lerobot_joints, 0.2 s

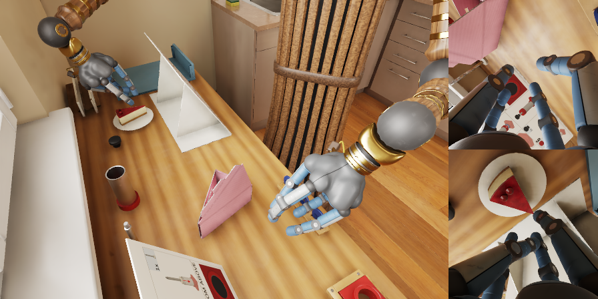R joints 84 68 -103 83 86 -96 -144, 465 -582 116, -36 26 -90, -76 48 44, 0, tips 0 26 162, 32 5 189, -1 35 190, -32 4 190. L joints 50 23 -65 99 44 -79 -15, 707 99 125, 30 -50 -81, -71 45 -54, 70, tips 0 42 179, 27 -9 189, 0 -47 179, -32 -2 189. Torso joints 550. Base. Camera 1064 134 646, -64 -34 -69, -44 90 -4
{"right_j1.pos": 84.0, "right_j2.pos": 67.8, "right_j3.pos": -102.7, "right_j4.pos": 83.0, "right_j5.pos": 85.5, "right_j6.pos": -95.7, "right_j7.pos": -144.1, "right_grip.pos": 0, "right_thumb_x.pos": 0.0, "right_thumb_y.pos": 26.1, "right_thumb_z.pos": 161.6, "right_index_x.pos": 32.1, "right_index_y.pos": 5.1, "right_index_z.pos": 189.5, "right_middle_x.pos": -1.4, "right_middle_y.pos": 34.9, "right_middle_z.pos": 190.3, "right_ring_x.pos": -32.2, "right_ring_y.pos": 3.6, "right_ring_z.pos": 189.7, "left_j1.pos": 50.2, "left_j2.pos": 23.1, "left_j3.pos": -64.6, "left_j4.pos": 99.2, "left_j5.pos": 44.1, "left_j6.pos": -79.5, "left_j7.pos": -15.4, "left_grip.pos": 36, "left_thumb_x.pos": 0.0, "left_thumb_y.pos": 42.4, "left_thumb_z.pos": 178.6, "left_index_x.pos": 26.8, "left_index_y.pos": -9.5, "left_index_z.pos": 188.6, "left_middle_x.pos": 0.3, "left_middle_y.pos": -47.0, "left_middle_z.pos": 179.3, "left_ring_x.pos": -31.8, "left_ring_y.pos": -2.4, "left_ring_z.pos": 189.3, "t1.pos": 549.6, "forward.pos": 0.0, "left.pos": 0.0, "turn_left.pos": 0.0}

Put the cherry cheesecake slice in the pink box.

{"right_j1.pos": 84.5, "right_j2.pos": 68.1, "right_j3.pos": -102.9, "right_j4.pos": 82.6, "right_j5.pos": 85.1, "right_j6.pos": -95.9, "right_j7.pos": -145.6, "right_grip.pos": 0, "right_thumb_x.pos": 0.0, "right_thumb_y.pos": 29.6, "right_thumb_z.pos": 158.3, "right_index_x.pos": 32.4, "right_index_y.pos": 5.3, "right_index_z.pos": 189.3, "right_middle_x.pos": -1.3, "right_middle_y.pos": 32.6, "right_middle_z.pos": 189.5, "right_ring_x.pos": -31.5, "right_ring_y.pos": 3.8, "right_ring_z.pos": 189.4, "left_j1.pos": 50.2, "left_j2.pos": 23.1, "left_j3.pos": -64.6, "left_j4.pos": 99.0, "left_j5.pos": 44.0, "left_j6.pos": -79.3, "left_j7.pos": -15.4, "left_grip.pos": 36, "left_thumb_x.pos": 0.0, "left_thumb_y.pos": 41.8, "left_thumb_z.pos": 178.7, "left_index_x.pos": 26.7, "left_index_y.pos": -9.5, "left_index_z.pos": 188.6, "left_middle_x.pos": 0.3, "left_middle_y.pos": -47.1, "left_middle_z.pos": 179.3, "left_ring_x.pos": -32.0, "left_ring_y.pos": -2.2, "left_ring_z.pos": 189.5, "t1.pos": 549.6, "forward.pos": 0.0, "left.pos": 0.0, "turn_left.pos": 0.0}
